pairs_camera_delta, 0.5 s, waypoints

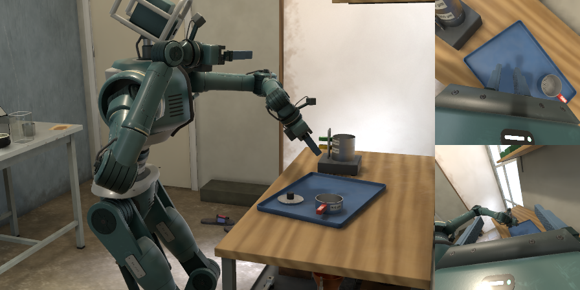R 36 -240 1446, 74 -13 66, 67 21 -71, 110. L 314 16 1776, 61 75 27, 9 27 -96, 26. Base. Camera 626, -3 -97 -26

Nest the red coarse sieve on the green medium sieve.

R: position x=+0 y=+0 z=+0 rotation rx=+0.0 ry=+0.0 rz=+0.0 | L: position x=-13 y=+105 z=-120 rotation rx=-0.5 ry=-14.1 rz=-3.8
